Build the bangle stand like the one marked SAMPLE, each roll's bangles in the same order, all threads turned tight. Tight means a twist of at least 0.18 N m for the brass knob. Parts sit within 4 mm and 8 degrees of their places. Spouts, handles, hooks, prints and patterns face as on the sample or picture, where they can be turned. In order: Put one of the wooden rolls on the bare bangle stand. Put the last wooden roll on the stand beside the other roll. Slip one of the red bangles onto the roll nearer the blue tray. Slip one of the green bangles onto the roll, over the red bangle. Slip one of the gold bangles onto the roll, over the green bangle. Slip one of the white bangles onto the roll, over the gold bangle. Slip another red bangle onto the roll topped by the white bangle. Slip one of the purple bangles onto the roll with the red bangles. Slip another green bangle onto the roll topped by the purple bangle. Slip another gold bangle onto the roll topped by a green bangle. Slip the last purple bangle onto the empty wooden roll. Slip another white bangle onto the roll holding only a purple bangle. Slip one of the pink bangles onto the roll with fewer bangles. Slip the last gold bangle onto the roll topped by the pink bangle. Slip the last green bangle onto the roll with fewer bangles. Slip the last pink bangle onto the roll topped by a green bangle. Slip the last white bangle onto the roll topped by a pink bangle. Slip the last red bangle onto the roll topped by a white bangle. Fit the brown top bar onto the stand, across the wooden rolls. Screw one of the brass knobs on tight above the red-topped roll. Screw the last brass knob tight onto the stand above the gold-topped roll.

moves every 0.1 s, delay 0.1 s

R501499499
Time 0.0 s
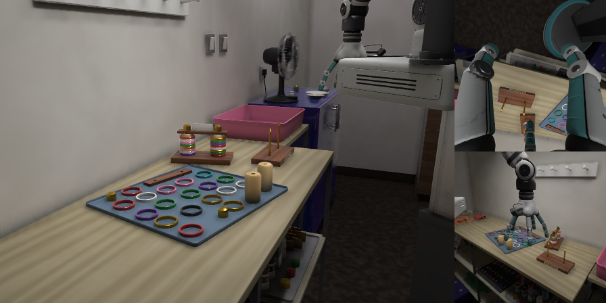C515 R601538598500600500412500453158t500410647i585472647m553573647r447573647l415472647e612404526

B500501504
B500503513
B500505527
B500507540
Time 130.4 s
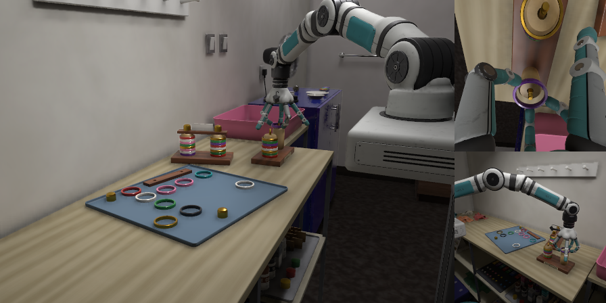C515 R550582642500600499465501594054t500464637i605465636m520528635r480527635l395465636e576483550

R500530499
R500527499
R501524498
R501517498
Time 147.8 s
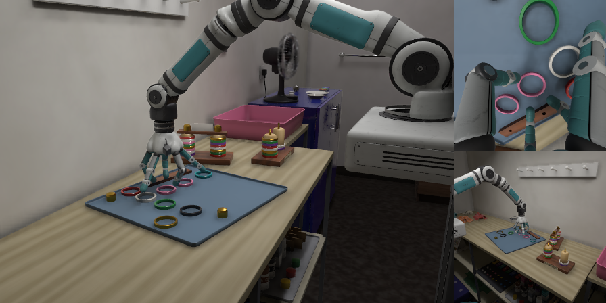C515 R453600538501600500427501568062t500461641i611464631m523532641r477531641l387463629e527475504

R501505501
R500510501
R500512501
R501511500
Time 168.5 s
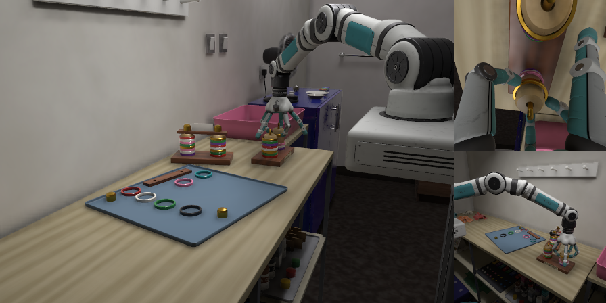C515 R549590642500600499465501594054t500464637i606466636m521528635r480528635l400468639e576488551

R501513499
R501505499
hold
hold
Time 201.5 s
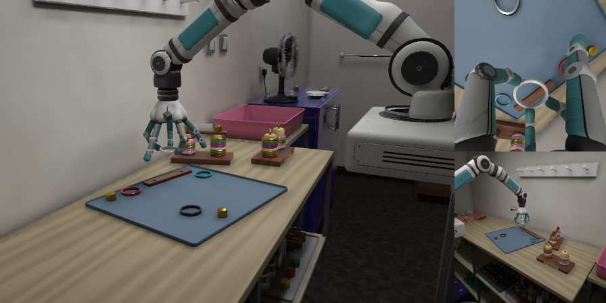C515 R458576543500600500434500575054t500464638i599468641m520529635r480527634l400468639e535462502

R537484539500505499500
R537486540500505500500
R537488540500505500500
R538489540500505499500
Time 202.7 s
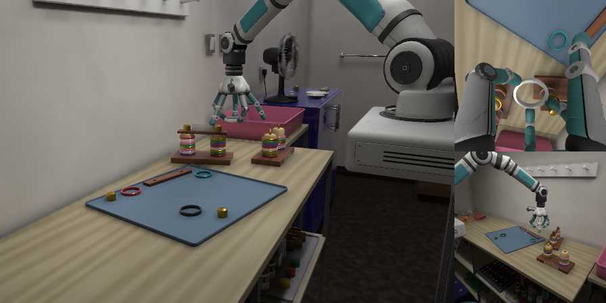C515 R506564595500600499452501588054t500463638i601467639m520528635r480527634l400468639e559454522

R538497540501504500500
R538497540500505500500
R538498540500505500500
R537499540501505500500
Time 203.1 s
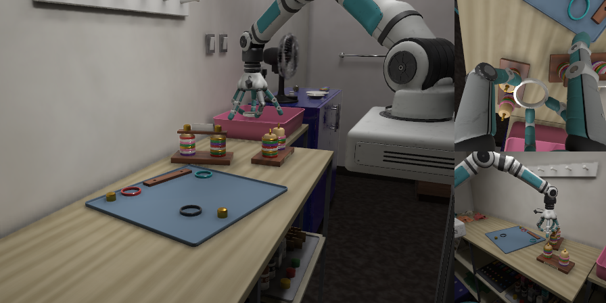C515 R523564612500600499458501591054t500463638i601467639m520528635r480527634l400468639e566458530

R537499539501505500500
R537500539500504500500
R537503539500503500500
R536508538501502499500
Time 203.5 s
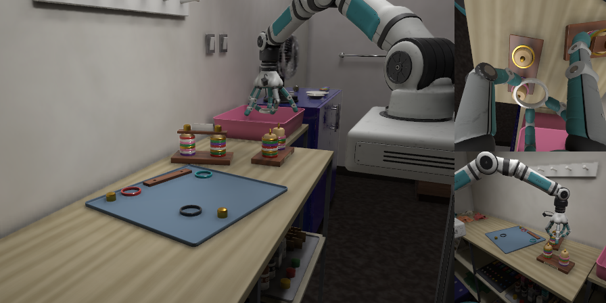C515 R539564630500600498464502593054t500463638i601467639m520528635r480527634l400468639e572465539

R529515530
R520519520501501500500
R510517509
R503512502
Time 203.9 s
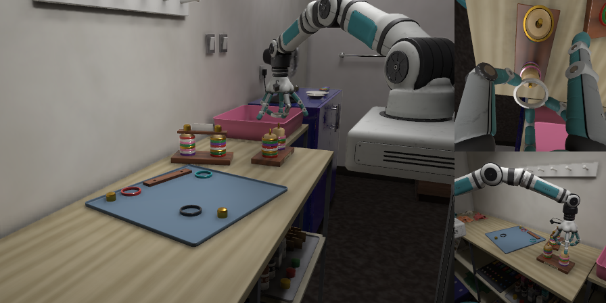C515 R550571642500600499465501594054t500463638i601467639m520528635r480527634l400468639e577478548

R500505499
R500501498
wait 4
R500499498
R499499497
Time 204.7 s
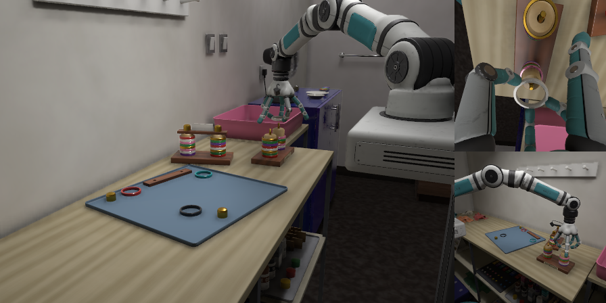C515 R550573642500600499465501594054t500463638i601467639m520528635r480527634l400468639e577480549

R499498497
hold
hold
hold
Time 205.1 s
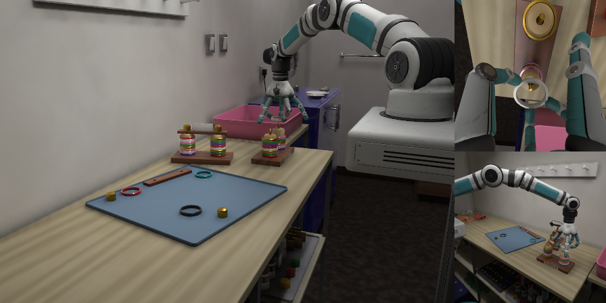C515 R550573641500600499465501594054t500463638i601467639m520528635r480527634l400468639e577479548

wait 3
R501510499
R501521500
R501528500
R501528500
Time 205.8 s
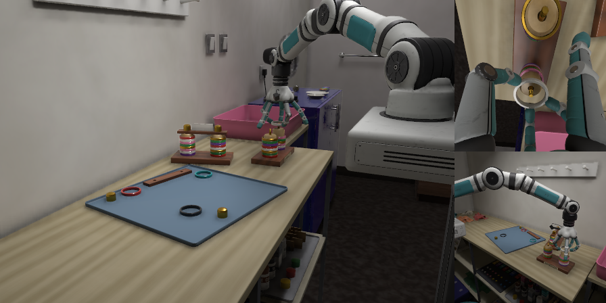C515 R550580642500600499465501594054t500463638i601467639m520528635r480527634l400468639e577482549

R501522499
R500514498
R500505498
hold
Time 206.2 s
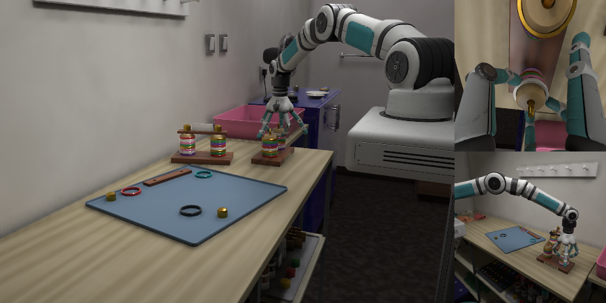C515 R550589642500600499465501594054t500463638i601467639m520528635r480527634l400468639e576488551

hold
hold
R500500499t500503499i504499497m499498500
Rt500501500i501500499m500499500r500499500
Rt500500501i500499500m500500501r500500501
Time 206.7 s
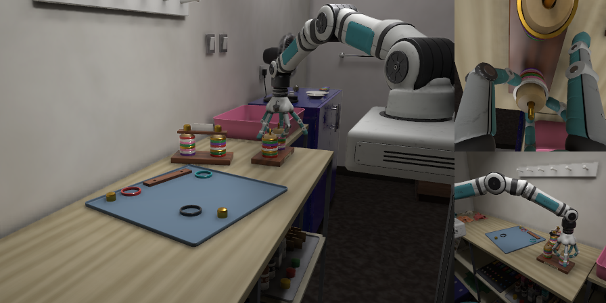C515 R550589642500600499465501594054t500463638i601467639m521529635r480527634l400468639e576488551

R501495499t500499501i501500500m500500501r499501501
R501485499m501501501r499501502
R499475497t500499501m501501501r499501502
R489467488500499500500t500497503i503499497m502503504r498503505l498499499
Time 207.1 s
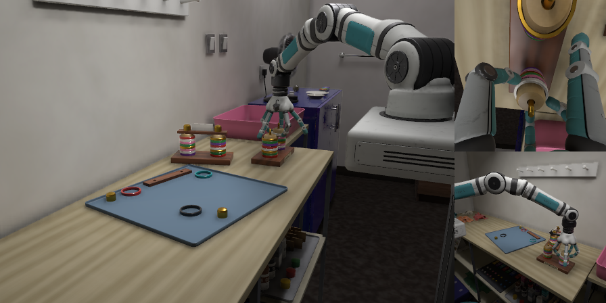C515 R550587642500600499465501594056t500462639i600468640m521530636r479528635l400468639e576487551

R478466478500497500500t500499502i506498495r498503505l493498495
R469472470500492500500i511496491m501501503l491497493
R465482466499487500500t500501499r500501501l491497493
R466490468499484500500i508497494l494498495
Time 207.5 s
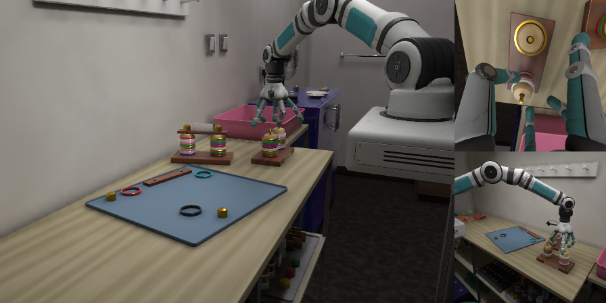C515 R541574634500600500460500592063t500461641i602467639m523533640r477531641l394466635e573474545

R470493471500482500500l496499497
R474494473500481500500i504499496
R475495475500481500500i504499496
R475496475500481500500
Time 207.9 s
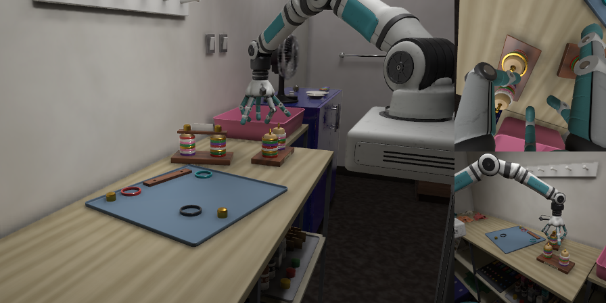C515 R529571623501600500440501580062t500461640i609465633m523532641r477531641l388464630e567466538

R475496476500481500500i502499498
R475497476500481500500
R475497475499481500500
R475498475499482500500
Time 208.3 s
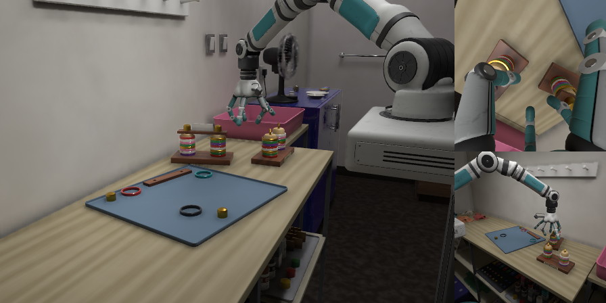C515 R516570612501600500418501557062t500461640i612463629m523532641r477531641l387464629e563463532

R476498476500482501500
R475498476500481501500
R475498475500481500500
R475499476500481500500
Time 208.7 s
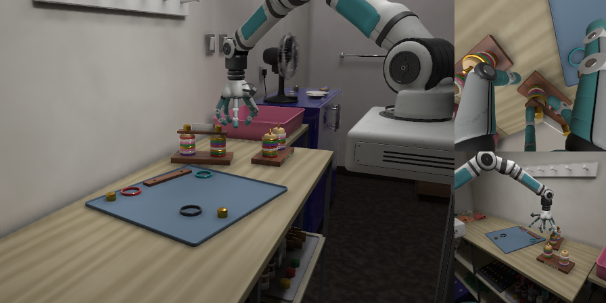C515 R505569601501600500405501532062t500461640i613463629m523532641r477531641l387464629e558460528

R475498476500481500500
R476499476500482500500
R476499476500482500500
R475499476500481500500
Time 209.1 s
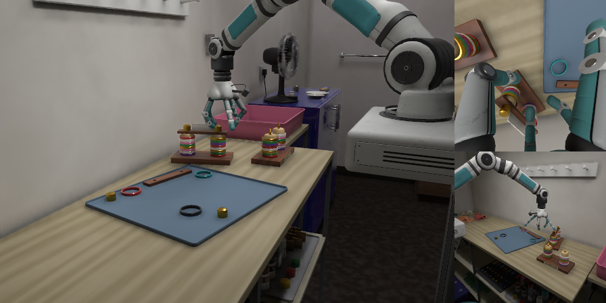C515 R494569591501600500400501504062t500461640i613463629m523532641r477531641l387464629e553459523

R475499476500481501500
R476499476499481501500
R476499476499481500500
R475500476500481500500
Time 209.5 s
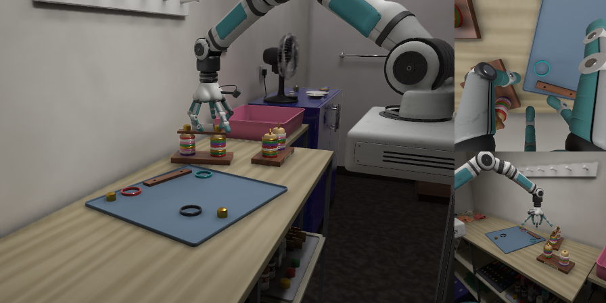C515 R483569581501600500403501475062t500461640i613463629m523532641r477531641l387464629e548460518

R475500476500482500500
R476500476500482500500
R476501476500481501500
R475501477500481501500
